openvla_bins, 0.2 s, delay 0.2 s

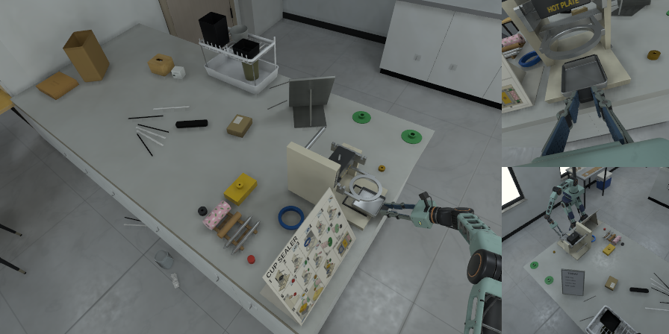R 579 179 1291, -57 0 82, 62 -66 43, 29. Base. Camera 1243, -11 -61 -78

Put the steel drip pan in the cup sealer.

122 125 133 128 128 128 25 128 128 128
